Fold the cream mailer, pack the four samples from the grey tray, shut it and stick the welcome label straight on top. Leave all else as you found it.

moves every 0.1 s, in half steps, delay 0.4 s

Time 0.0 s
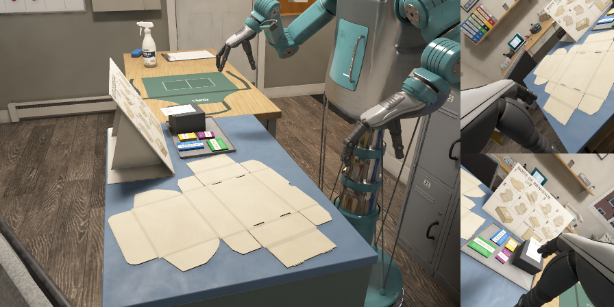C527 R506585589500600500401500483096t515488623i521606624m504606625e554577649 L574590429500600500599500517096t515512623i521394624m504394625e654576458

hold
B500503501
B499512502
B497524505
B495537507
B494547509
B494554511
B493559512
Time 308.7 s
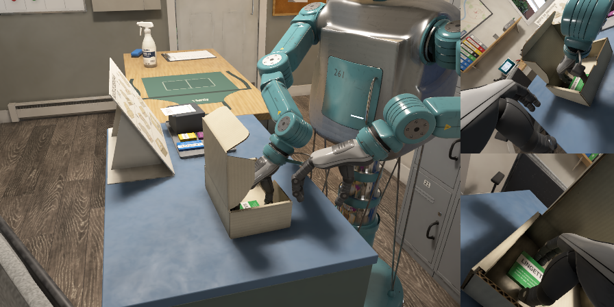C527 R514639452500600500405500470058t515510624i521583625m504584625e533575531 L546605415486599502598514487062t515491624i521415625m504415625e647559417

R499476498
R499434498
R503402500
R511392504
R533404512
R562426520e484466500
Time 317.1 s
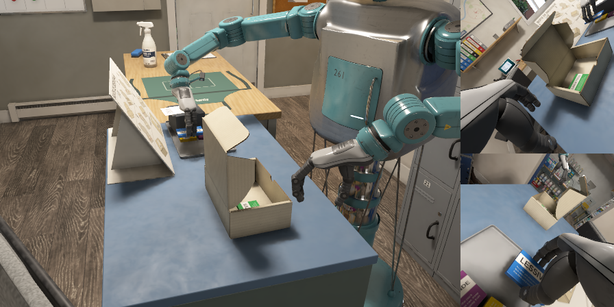C527 R467624548500600500527500404050t515514624i521578625m504579625e503560622 L546605415486599502598514487062t515491624i521415625m504415625e647559417

R562488443499540498500
R562490443499540498500
R562490443499542498500
R562490443499542498500
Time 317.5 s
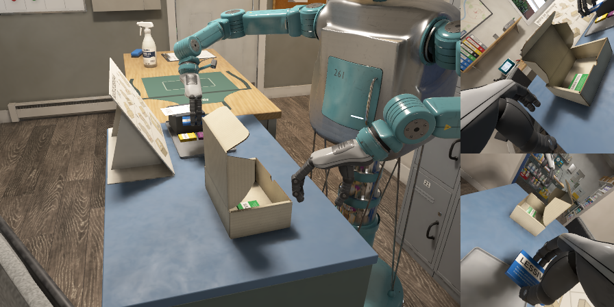C527 R474613541499600500509500400050t515514624i521578625m504579625e504554626 L546605415486599502598514487062t515491624i521415625m504415625e647559417

R562490443500542500500
R562490443500540500500
R559490443500542500500
R558492441499542498500e480510411
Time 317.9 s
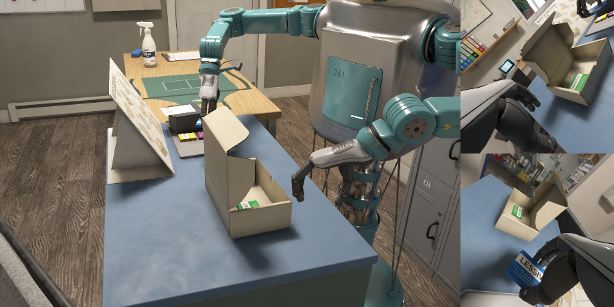C527 R487611529500600501481501402050t515514624i522578625m504579625e502553623 L546605415486599502598514487062t515491624i521415625m504415625e647559417

R553496438497542500500e485512397
R548500434498540501500e490514388
R542506431500540500500
R537508427500540500500
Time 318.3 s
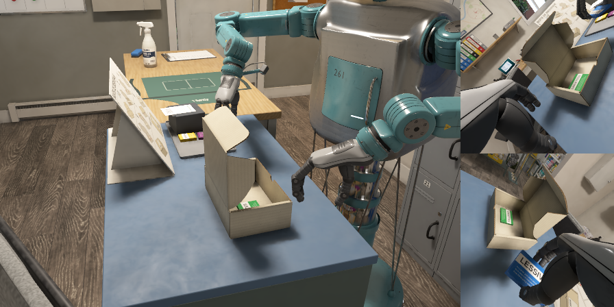C527 R500609517500600501453501412050t515514624i522578625m504579625e498555611 L546605415486599502598514487062t515491624i521415625m504415625e647559417

R536512426500542500500
R536512426500542500500
R534512424500540500500e540514387
R529512426500538500500
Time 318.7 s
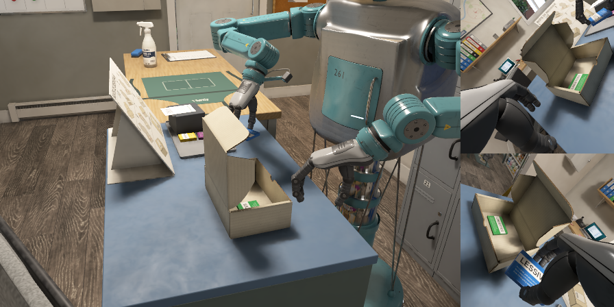C527 R511609502500600500427500431050t515514624i522578625m504579625e496559582 L546605415486599502598514487062t515491624i521415625m504415625e647559417

R505518429498534501500
R476526437498526501500
R450538453498514501500
R441550470
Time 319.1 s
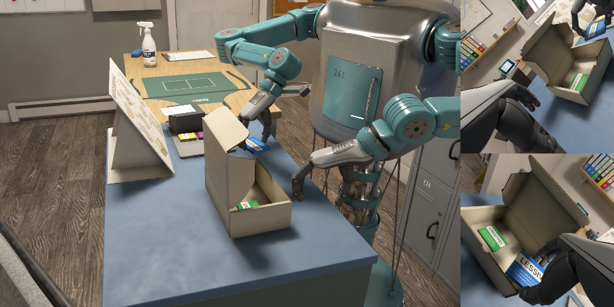C527 R518612486501600500410501456050t515514624i522578625m504579625e504563558 L546605415486599502598514487062t515491624i521415625m504415625e647559417

R456566486500500500500e506522501
R476578496e508530501
R492576499e511534501
R497566500e514532502
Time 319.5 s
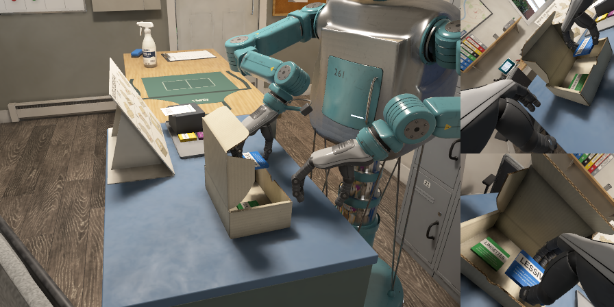C527 R514617475500600500404500471050t515514624i522578625m504579625e509565551 L546605415486599502598514487062t515491624i521415625m504415625e647559417

R498550501e511524501
R498536501e508516501
R500520500
hold
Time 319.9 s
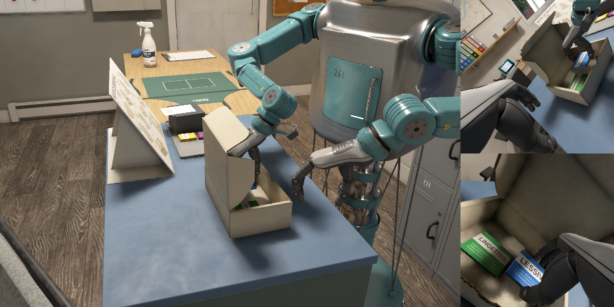C527 R508633473500600501404501471050t515514624i522578625m504579625e512573550 L546605415486599502598514487062t515491624i521415625m504415625e647559417

R501502502
hold
hold
hold
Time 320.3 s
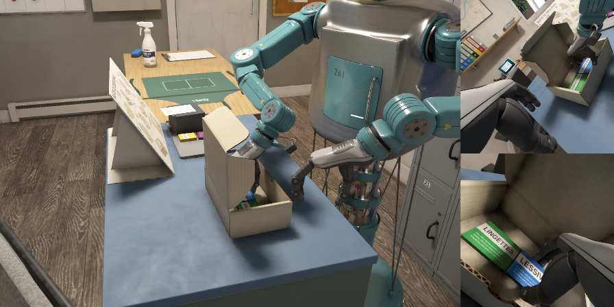C527 R508639473500600500404500471050t515514624i522578625m504579625e514575550 L546605415486599502598514487062t515491624i521415625m504415625e647559417

Rt501514499i499490499m501494499
Rt500505500i500497500m500498500
Rt500499500i500501500m500501500
Ri500502500m500502500
Rt500499500i500502500m500502500
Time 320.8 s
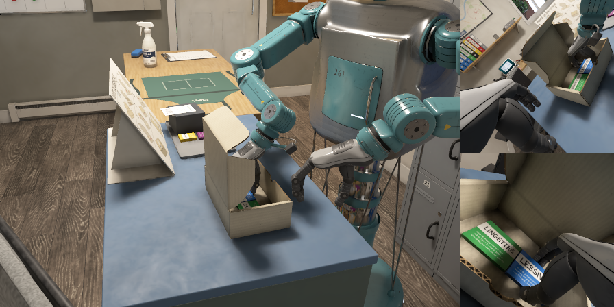C527 R508639473500600500404500471050t515514624i521578625m504579625e514575551 L546605415486599502598514487062t515491624i521415625m504415625e647559417

Rt500498500i500502500m500503500
Rt500496500i500505500m500506500
Rm500506500
Rt500498500m500505500
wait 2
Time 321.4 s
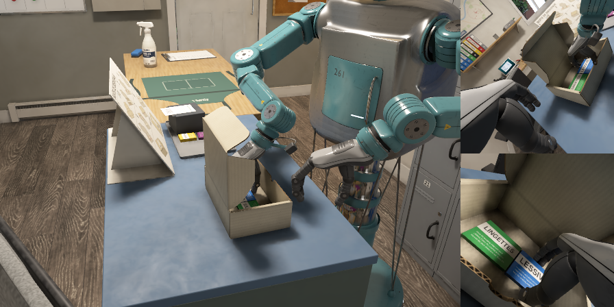C527 R508639474500600500404500471055t515511624i521581625m504581625e513575551 L546605415486599502598514487062t515491624i521415625m504415625e647559417

hold
R500492500
R500454500m500499500
R500412500
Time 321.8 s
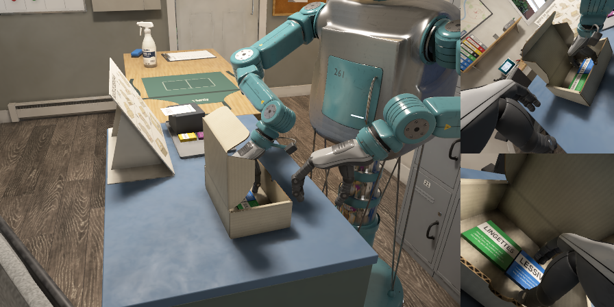C527 R508639474500600500404500471063t515508624i521585625m504587625e513575551 L546605415486599502598514487062t515491624i521415625m504415625e647559417

R508392501m500498500e477448500
R523396507e482448496
R551414516e491462495
R572436530500498500500e496476498
R557458552500486500500
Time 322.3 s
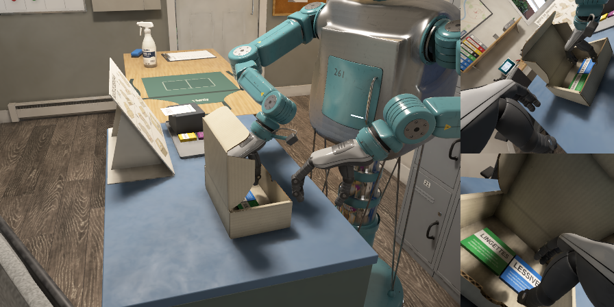C527 R508630474500600500404500471063t515508624i521585625m504587625e511571551 L546605415486599502598514487062t515491624i521415625m504415625e647559417

R523474571502472499500
R486488580502464499500
R466494580502462499500
R458498579502460499500
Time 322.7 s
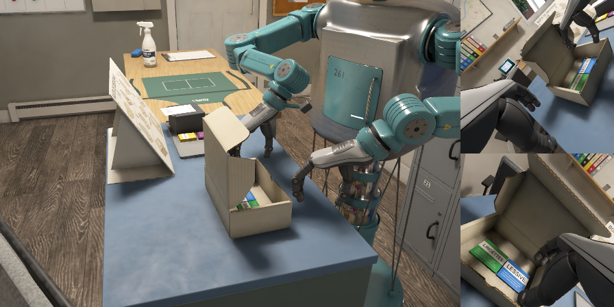C527 R517612477500600499405500470063t515508624i521585625m504585625e509563551 L546605415486599502598514487062t515491624i521415625m504415625e647559417

R458498579502460499500e470482626
R456500580501460502500e481478630
R458500582501460502500
R459504586503460500500
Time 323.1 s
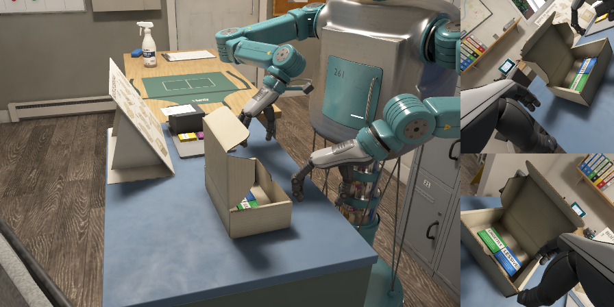C527 R517608492500600499414500449063t515508624i521585625m504585625e500561568 L545605415486599502598514487062t515491624i521415625m504415625e647559417

R458508589504460502500
R458510592504462505500
R459512593504462505500
R460512595504460505500
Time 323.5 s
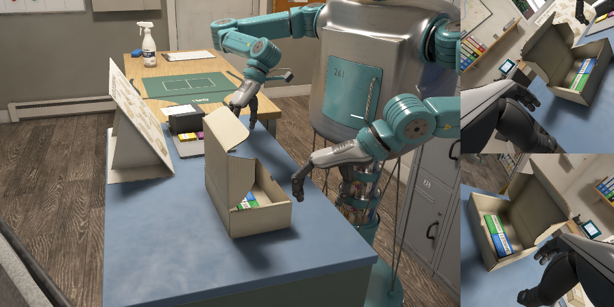C527 R508608509499600500432499427063t515508624i521585625m504585625e496558595 L546605415486599502598514487062t515491624i521415625m504415625e647559417

R458512595504460505500
R458512595503460508500
R459514593503460508500
R460514595505460506500
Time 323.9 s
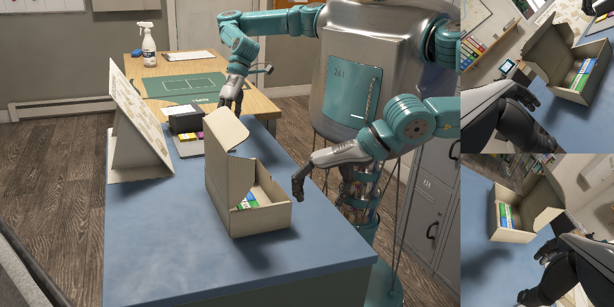C527 R500610528496600502455500411063t515508624i521585625m504585625e502554621 L546605415486599502598514487062t515491624i521415625m504415625e647559417

R458512595505460506500
R458512595504460505500
R463510588504462505500
R478508556502476503500
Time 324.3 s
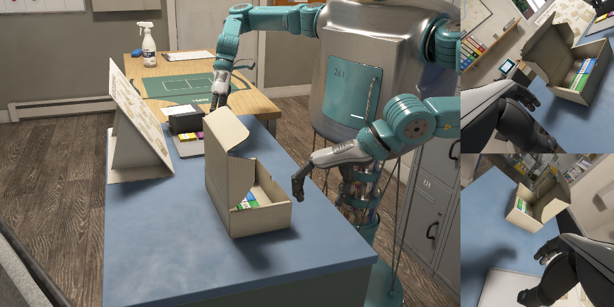C527 R490613550490600502486501401063t515508624i521585625m504585625e515550643 L546605415486599502598514487062t515491624i521415625m504415625e647559417

R491504520501490502500
R498500501
hold
hold
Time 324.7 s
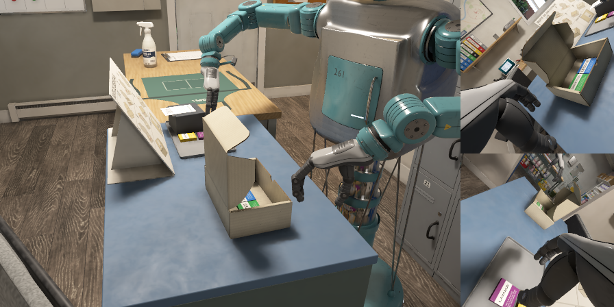C527 R482615567487599501509502400063t515508624i521585625m504585625e521549648 L546605415486599502598514487062t515491624i521415625m504415625e647559417

R500532500499502498500t500505500i500495500m500495500
R500562500496504498500
R500574500495504497500t500505500i500495500m500495500
R500566500t500502500i500498500m500499500
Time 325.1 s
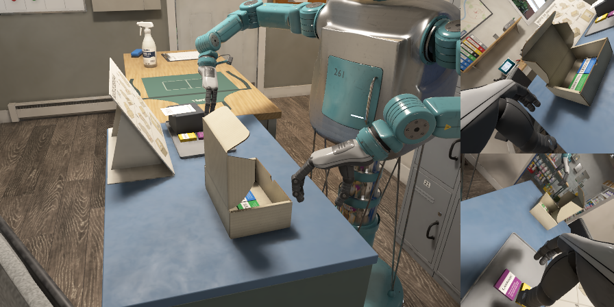C527 R481615569486599501514503401063t515508624i521585625m504585625e522549649 L546605415486599502598514487062t515491624i521415625m504415625e647559417

R503556500t500508500i500495500m500497500
R500546500t500501500i500499500m500499500
R500538500t500506500i500496500m500497500
R500532500t500498500i500502500m500501500
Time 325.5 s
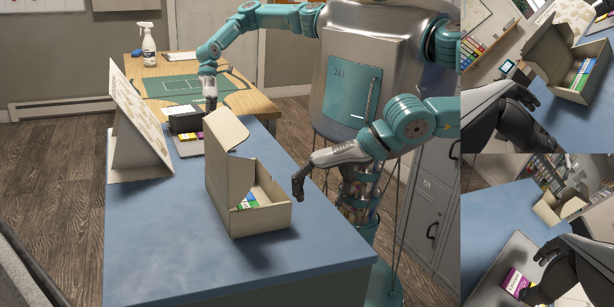C527 R481627569488599499512500401053t515513624i521580625m504580625e519551646 L546605415486599502598514487062t515491624i521415625m504415625e647559417

R500526500m500501500
R500520500
R500510500
hold
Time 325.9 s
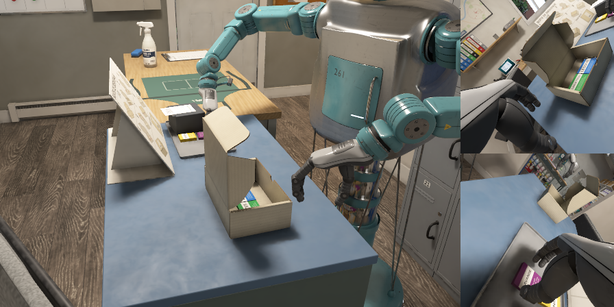C527 R481635569488599499512500401047t515516624i521577625m504579625e518553645 L546605415486599502598514487062t515491624i521415625m504415625e647559417

hold
Rt500503500i500498500m500497500
Rt500505500i500495500m500495500
Rt500505500m500495500
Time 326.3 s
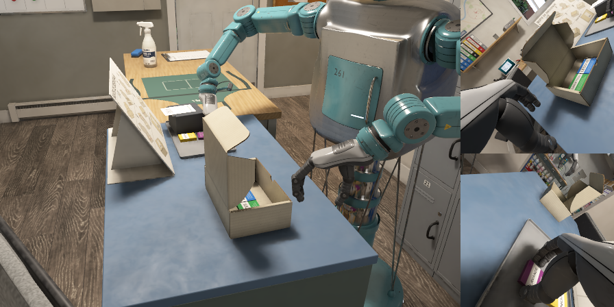C527 R481639569488599498512500401049t515515624i521578625m504579625e517555643 L546605415486599502598514487062t515491624i521415625m504415625e647559417

Rt500505500m500495500
Rt500499500i500495500m500500499
Rm500501500
Rt500504499i500499500m500498499
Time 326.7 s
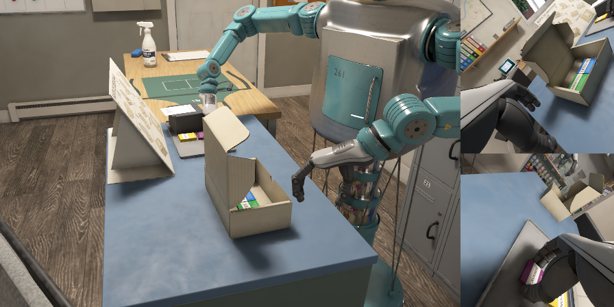C527 R481639569488599498512499401043t515518625i521576625m504576626e517555643 L546605415486599502598514487062t515491624i521415625m504415625e647559417

Rt501513498i500495499m500495499
Rt501519496i500491498m500493498
Rt501519496i500489498m500492498
Ri499488498
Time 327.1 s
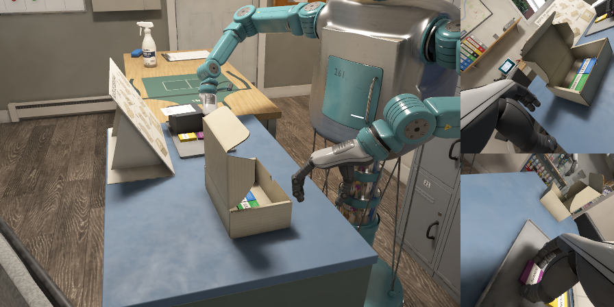C527 R481639569488599498512499401043t515517625i521575625m504576625e517555643 L546605415486599502598514487062t515491624i521415625m504415625e647559417

hold
hold
R500504503
hold
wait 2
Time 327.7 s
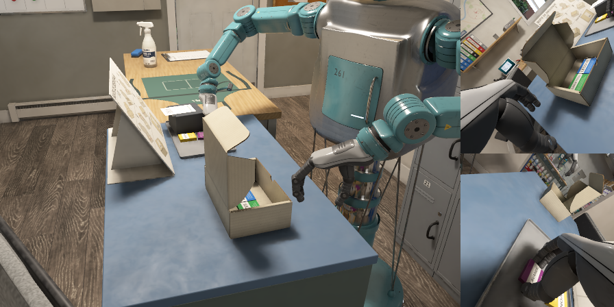C527 R481639569488599498512499401040t516520624i521575625m504575625e517555643 L546605415486599502598514487062t515491624i521415625m504415625e647559417

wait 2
R500502503
R500498503
R500490503
R500482500
R500472500
R500464500
R500452500
R500448500t499518496i500489498
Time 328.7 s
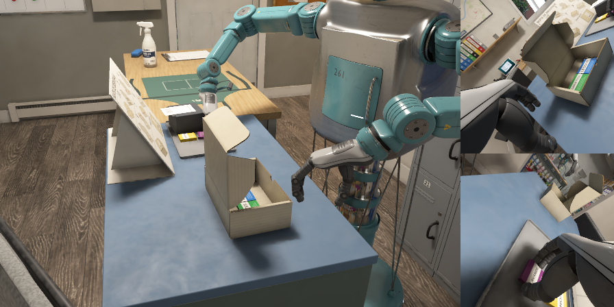C527 R481638569488599499512500401040t516520624i520574625m504575625e517554644 L546605415486599502598514487062t515491624i521415625m504415625e647559417

R500464500
hold
hold
hold
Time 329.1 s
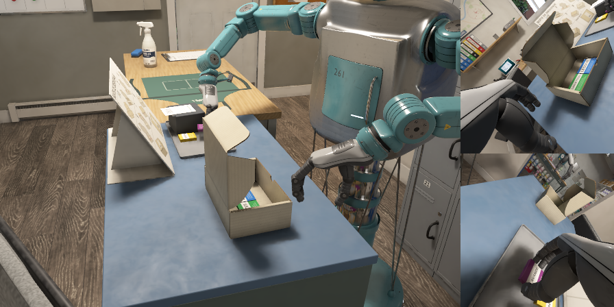C527 R481630569488599499511500401040t516520624i520574625m504575625e519552646 L546605415486599502598514487062t515491624i521415625m504415625e647559417

R500466497500502500500
R502434493500504500500
R513430472500512500500
R523450449500520500500
R531472430500528500500
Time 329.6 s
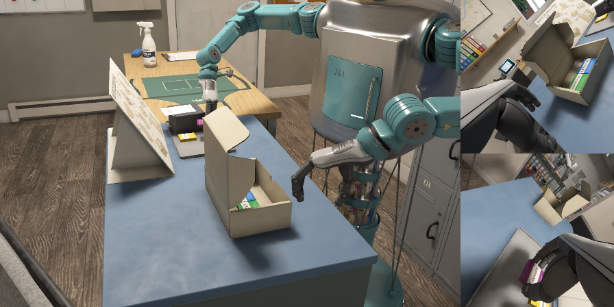C527 R482626569488599499511500401040t514520624i521574625m504575625e520550647 L546605415486599502598514487062t515491624i521415625m504415625e647559417

R533486423500530500500t502518497
R535490419499532498500
R535490419499532498500
R534492420500534500500e450512437
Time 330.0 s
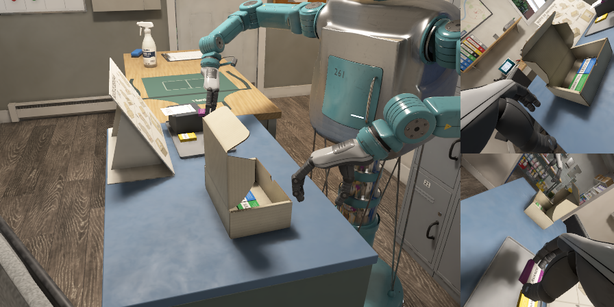C527 R484614564487599500503500400040t514520624i521574625m504575625e521549648 L546605416486599502598514487062t515491624i521415625m504415625e647559417

R534492420500534500500e449514429
R534490420498534501500
R536490420497532500500
R536490420497532500500
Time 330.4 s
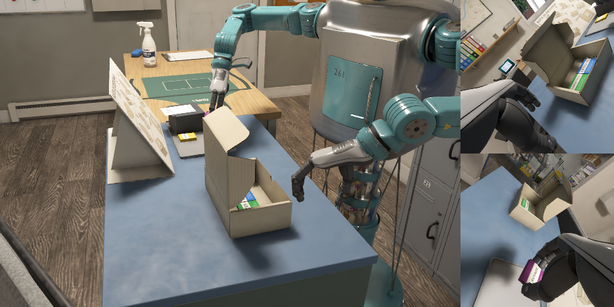C527 R491612548488599503482501402040t515520624i521574625m504575625e513552640 L546605415486599502598514487062t515491624i521415625m504415625e647559417

R535492421500532500500
R535494421500534500500
R535494419500534500500e481516372
R535498419500534500500e491510369
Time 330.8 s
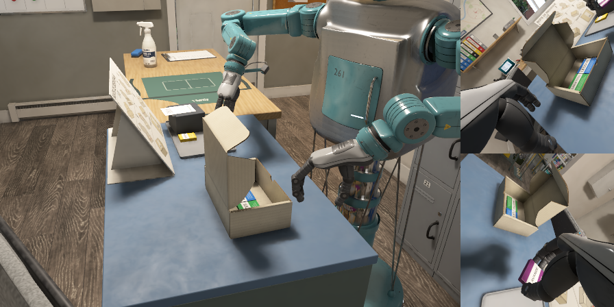C527 R498610531489599505459500409040t515520625i521574625m504575625e503556623 L546605415486599502598514487062t515491624i521415625m504415625e647559417

R535500421500534500500e504514372
R535506421500534500500e516522378
R535510421498534501500e527520379
R535512421500534503500e535516383
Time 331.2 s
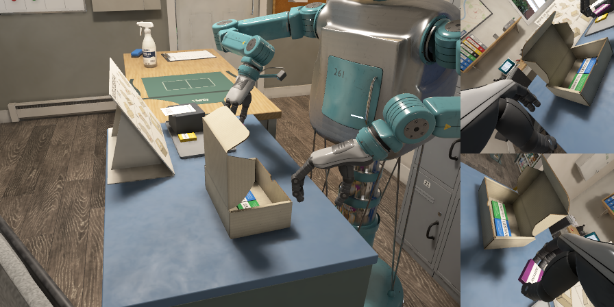C527 R506608513491599508436500423040t515520625i521574625m504575625e496561592 L546605415486599502598514487062t515491624i521415625m504415625e647559417

R535512421501534502500e544514388
R535512421500536500500e554512394
R530512422498534501500e556496403
R509516427498528501500e548484422
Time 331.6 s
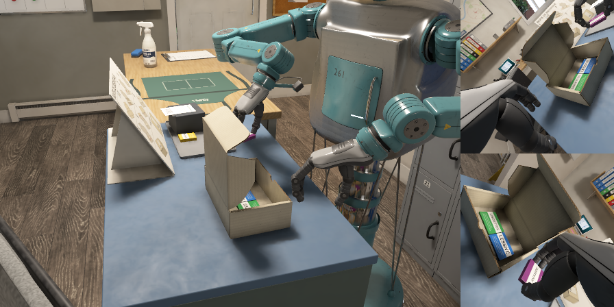C527 R513610496493599510419500441040t515520625i521574625m504575625e501565567 L546605415486599502598514487062t515491624i521415625m504415625e647559417

R479522435498522501500e538486442
R453534453500514500500
R441544470
R452560484497500500500
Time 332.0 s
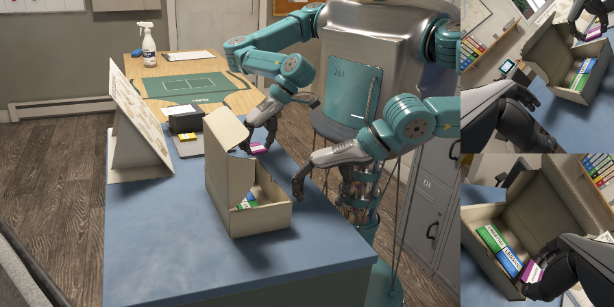C527 R520613480495599512407500463040t515520625i521574625m504575625e512564547 L546605415486599502598514487062t515491624i521415625m504415625e647559417

R474572493
R489570499
R496560501
R498548501
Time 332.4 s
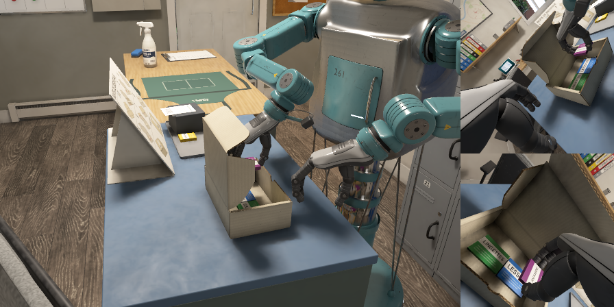C527 R512619472497599513404501472040t515520625i521574625m504575625e516565543 L546605415486599502598514487062t515491624i521415625m504415625e647559417

R500534500
R500518500
hold
hold
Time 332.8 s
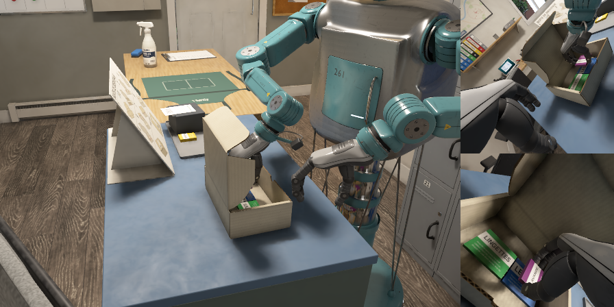C527 R509632471497599512404500471040t515520625i521574625m504575625e518572543 L546605415486599502598514487062t515491624i521415625m504415625e647559417

hold
Rt500509498i500494499m500496499
Rt501500500i500499500m500499500
Rt500499500i500501500m500501500
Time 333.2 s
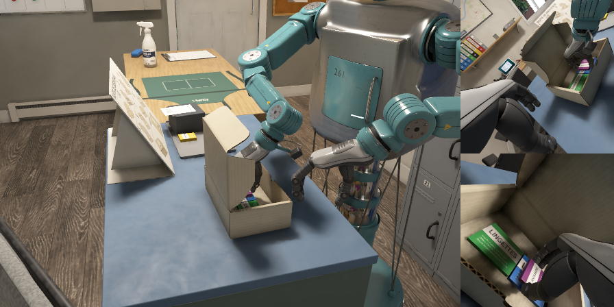C527 R509637471497599511404500471041t515519624i521574625m504575625e519574543 L546605415486599502598514487062t515491624i521415625m504415625e647559417

Rt500499500i500502500m500502500
Rt500499500i500503500m500503500
Rt500498500i500503500m500503500
Rt500492500i500508500m500508500
Rt500487500i500512500m500512500
Ri500509500m501509500
Ri500505500
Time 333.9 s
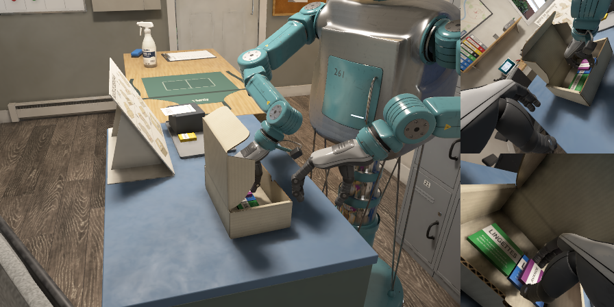C527 R509637471497599511404500471045t515517625i521577625m503578625e519574543 L546605415486599502598514487062t515491624i521415625m504415625e647559417

Rt500498500
hold
hold
hold
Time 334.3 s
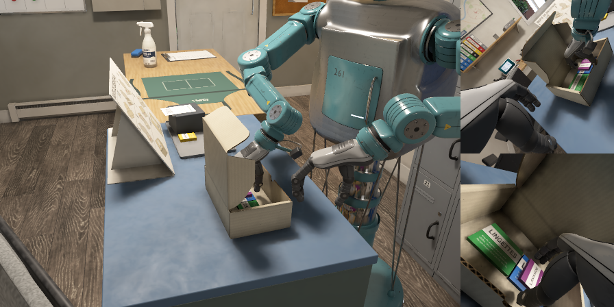C527 R509637471497599511404500471068t515505625i521588625m504589625e519574543 L546605415486599502598514487062t515491624i521415625m504415625e647559417

R500476500
R500432500
R510400503
R526394507
R550410519
R572432533e489464499
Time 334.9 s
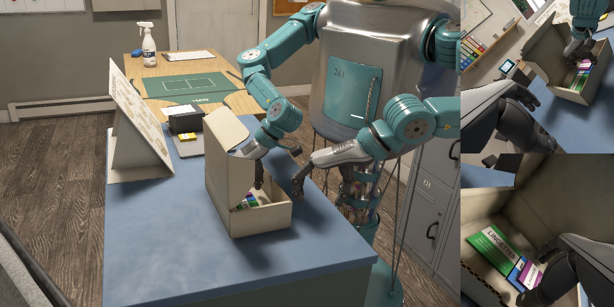C527 R509634471497599511404500471070t515504625i521589625m504589625e519574543 L546605415486599502598514487062t515491624i521415625m504415625e647559417

R559456555499500498500e474452515
R516474582496500498500e447442552
R475488601493500498500e435450585
R453496608492500496500e436474609
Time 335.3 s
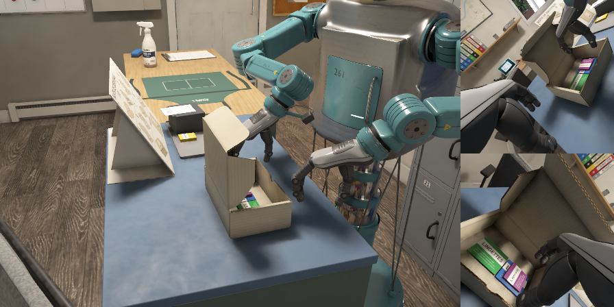C527 R518612474496599511404500471070t515504625i521589625m504589625e514564544 L546605415486599502598514487062t515491624i521415625m504415625e647559417

R446498606492500493500e446490622
R445500605493500495500e457496629
R441500600495500497500e469496629
R436506596496500498500e481496630
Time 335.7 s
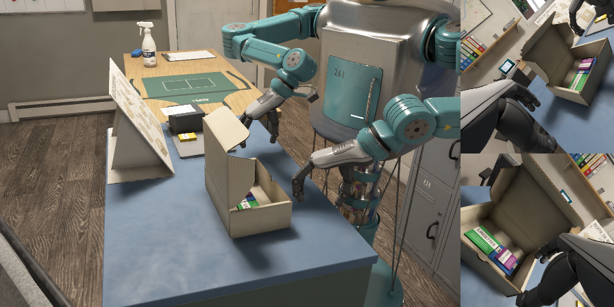C527 R516608493497600505405499470070t515504625i521589625m504589625e502555559 L545605415486599502598514487062t515491624i521415625m504415625e647559417

R434510593e492494626
R431510590e504500624
R428510590
R428514590
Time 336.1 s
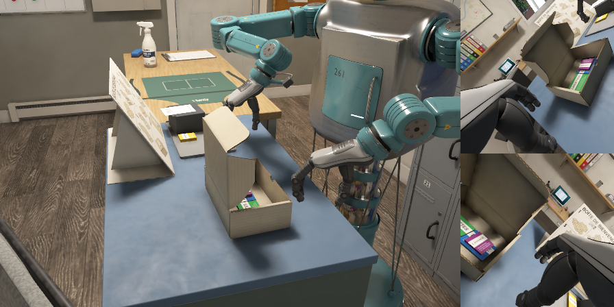C527 R504608513500600500405500470070t515504625i521589625m504589625e496554586 L546605415486599502598514487062t515491624i521415625m504415625e647559417

R428514590
R428512590
R430512589
R430512589
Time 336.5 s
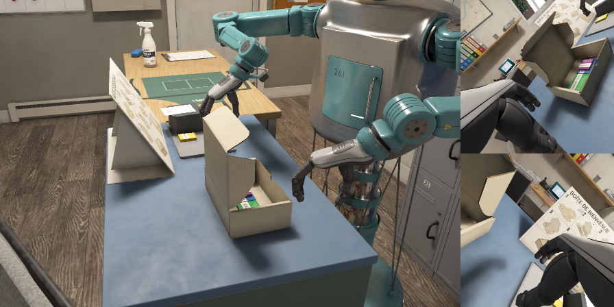C527 R492610530500600500405500470070t515504625i521589625m504589625e497554606 L546605415486599502598514487062t515491624i521415625m504415625e647559417

R428512590500500500500
R428512590
R445510572
R472504535
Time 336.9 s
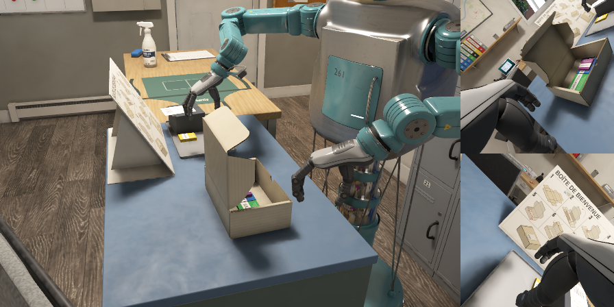C527 R477613548500600500405500470070t515504625i521589625m504589625e504553627 L546605415486599502598514487062t515491624i521415625m504415625e647559417

hold
hold
R500500500
R500506500t500501500i500499500m500499500
